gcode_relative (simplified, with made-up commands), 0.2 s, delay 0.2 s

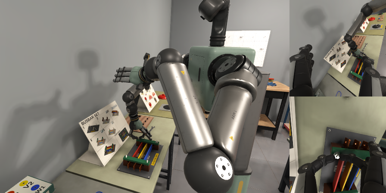R 410 -252 902, -20 1 -98, -98 6 20, 9, tips 0 -15 129, 23 83 143, 0 11 130, -23 84 143. L 434 48 1381, 37 -85 -37, -88 -21 -42, 126, tips 0 76 145, 23 -74 147, 0 -74 147, -23 -74 147. Base. Camera 395 782 1548, -2 -95 -31, -100 2 1

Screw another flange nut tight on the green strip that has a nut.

T1 G91 G1 X0.2 Y0.3 Z-0.2 A-1.1 B-0.9 C-22.6 S0.0
T1 M100 (index) 0.0 4.9 -2.7
T1 M100 (ring) 0.0 0.9 -1.3
